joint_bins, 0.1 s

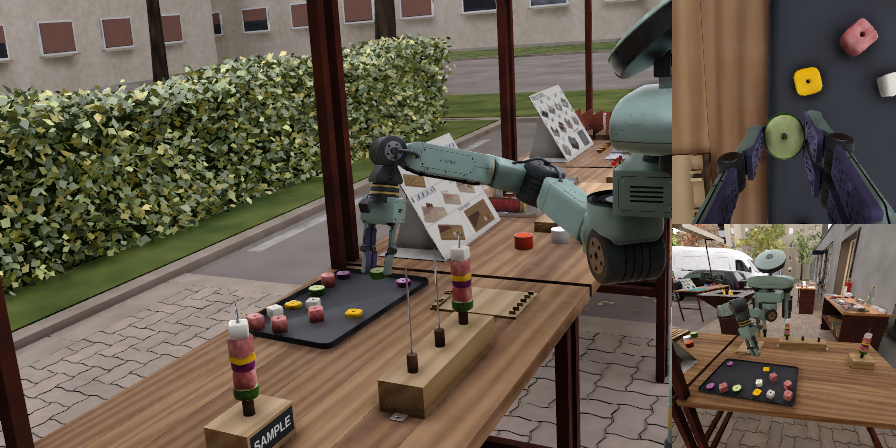R joints 53 99 -71 97 -68 94 -39, 730 29 921, 2 29 -96, 100 -5 1, 34. Torso joints 560. Base. Camera -79 1475 1437, 52 -82 -24, -86 -51 -9

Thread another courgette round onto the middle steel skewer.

129 133 133 136 133 126 145 0 128 128 128 128
